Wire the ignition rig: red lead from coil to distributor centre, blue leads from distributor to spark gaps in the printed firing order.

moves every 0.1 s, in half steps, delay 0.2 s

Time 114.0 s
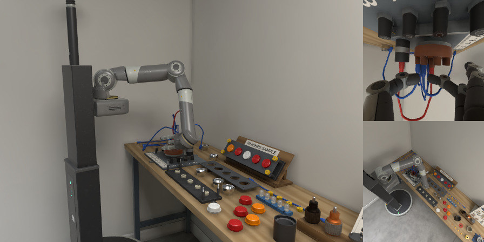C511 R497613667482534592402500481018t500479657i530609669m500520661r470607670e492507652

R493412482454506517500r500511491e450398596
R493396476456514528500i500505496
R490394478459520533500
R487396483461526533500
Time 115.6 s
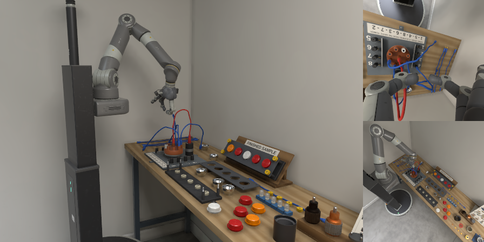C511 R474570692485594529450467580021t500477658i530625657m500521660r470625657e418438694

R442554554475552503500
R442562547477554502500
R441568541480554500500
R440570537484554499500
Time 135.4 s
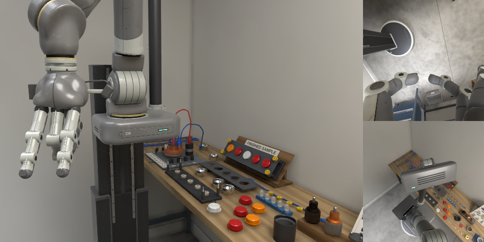C511 R439548394500600500508500400021t500477658i530625657m500521660r470624657e460425475

B500500504
B499500510
B500500518
R502500498 B500500526
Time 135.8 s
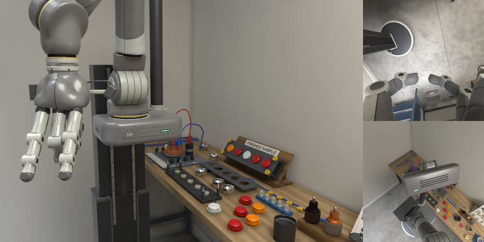C511 R441548392500600500509500400021t500477658i530625657m500521660r470624657e461425473

B500500533
B500500539
R502500502 B500500544
R502500500 B500500550
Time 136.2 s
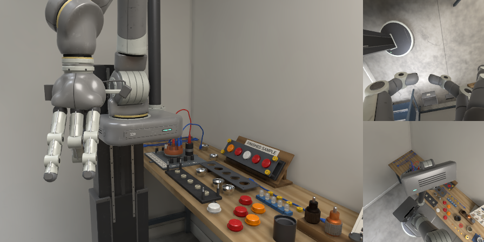C511 R450548392500600500517500401021t500477658i530625657m500521660r470624657e464425474

B500500556
B500500562
B500500565
B500500570
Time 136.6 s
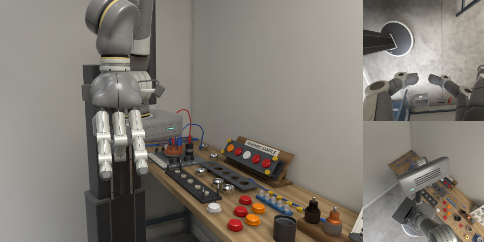C511 R469548394500600500532500405021t500477658i530625657m500521660r470624657e470425477

R502500500 B500500573
B500500576
B500500579
B500500581
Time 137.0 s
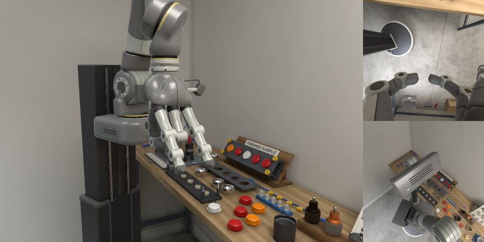C511 R494548402500600500551500414021t500477658i530625657m500521660r470624657e477425483

B500500581
B500500582
B500500582
B500500582
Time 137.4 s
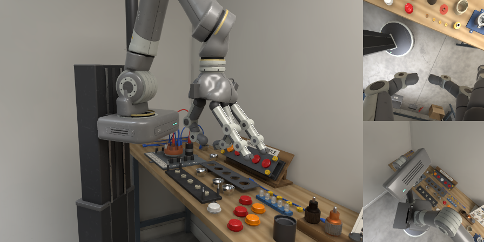C511 R520548417500600500571500429021t500477658i530625657m500521660r470624657e483425492

B500500580
B500500579
B500500576
B500500573
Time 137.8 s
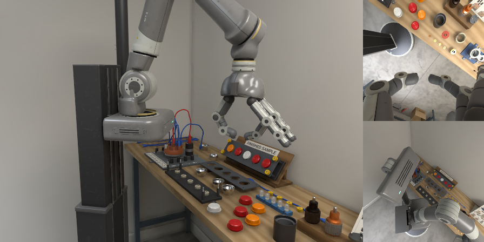C511 R541548439500600500586500449021t500477658i530625657m500521660r470624657e487425502

B500500570
B500500565
B500500561
B500500556
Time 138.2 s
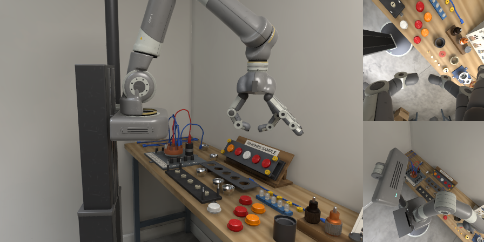C511 R556548463500600500595500470021t500477658i530625657m500521660r470624657e489425512

B500500550
R498500498 B500500544
B500500538
B500500532
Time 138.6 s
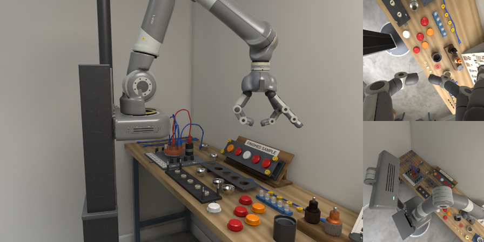C511 R563548483500600500599500487021t500477658i530625657m500521660r470624657e488425520

B500500525
B500500518
R500500498 B500500511
hold
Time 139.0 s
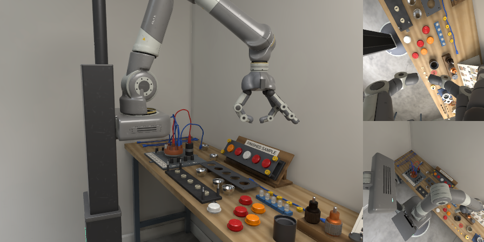C511 R565548495500600500600500498021t500477658i530625657m500521660r470624657e487425524

hold
hold
R515514499 B500500500
R529532500
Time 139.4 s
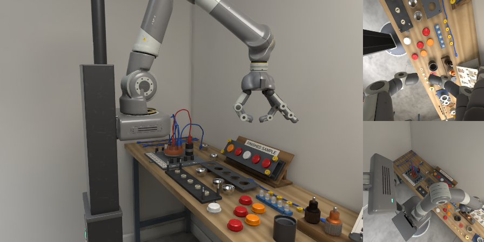C511 R566548497500600500600500500021t500477658i530625657m500521660r470624657e487425525

R545548499
R558558497
R566570497
R572578496
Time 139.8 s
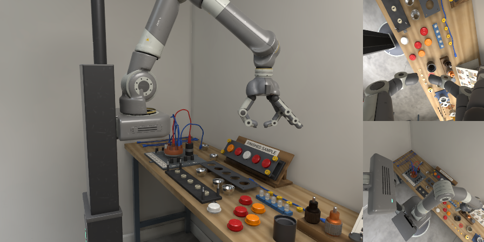C511 R571554497500600500600500500021t500477658i530625657m500521660r470624657e496429528

R576582497
R576582497
R574582496
R574582496
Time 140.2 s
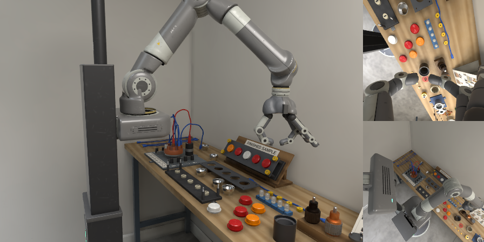C511 R587571496499600500600501500021t500477658i530625657m500521660r470624657e517441530

R576584497
R578584497498502498500
R576584497
R576582497
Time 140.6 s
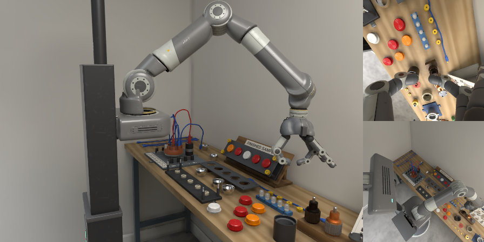C511 R604590495499600500600501500021t500477658i530625657m500521660r470624657e535458529

R576582497
R576584497501502496500
R572584496
R566584497
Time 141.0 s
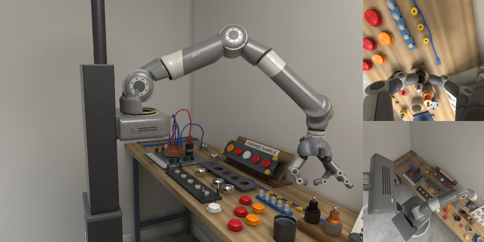C511 R620608495498600499600502499021t500477658i530625657m500521660r470624657e549480526

R549580500
R533572500
R516556499
R506540499e500534500
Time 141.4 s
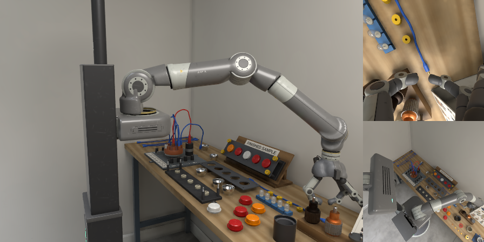C511 R634627494498600500600502498021t500477658i530625657m500521660r470624657e556505521

R502520500
hold
hold
hold
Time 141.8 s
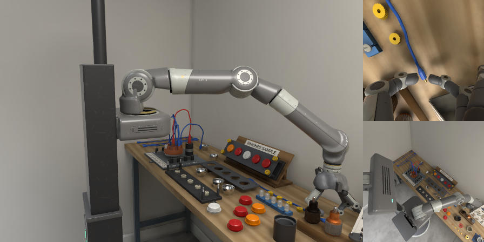C511 R636637494499600500600501498021t500477658i530625657m500521660r470624657e557515520

hold
R497518495
R494534491498502500500
R496532491
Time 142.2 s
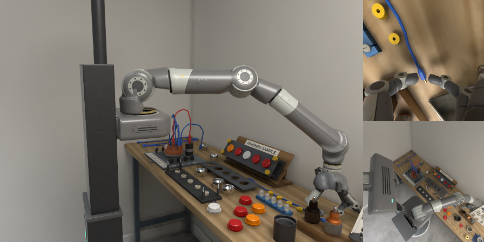C511 R636637494500600500600500498021t500477658i530625657m500521660r470624657e557515520

R500518498500498500500
R504508503500488500500
R505504505500478500500
R505502505500474500500
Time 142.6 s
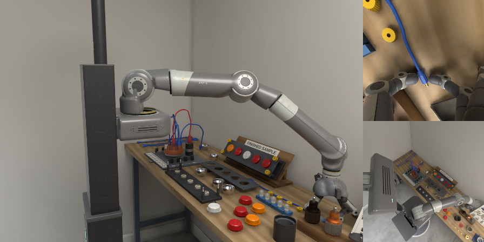C511 R636643493500600499600500498021t500477658i530625657m500521660r470624657e557519518

R507500505500474500500
R507498504500472500500
R507498504500472500500
R507500504500474500500
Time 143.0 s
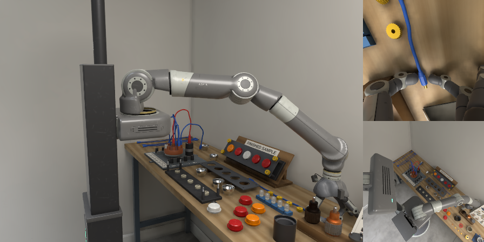C511 R637643494500600499599500513021t500477658i530625657m500521660r470624657e557521517

R505500505500474500500
R503500505500474500500
R505500507500476500500
R503506505500486500500
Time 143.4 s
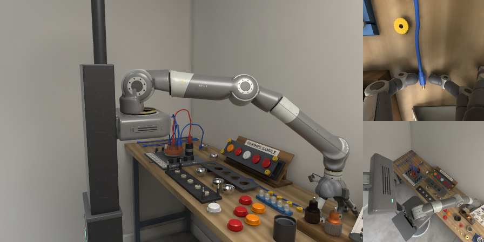C511 R638643495500600499593500537021t500477658i530625657m500521660r470624657e556522516

R500512502t500504500m500496500
R498508500t500505500
R498508498500500500500m500496501
R500508498m500496501
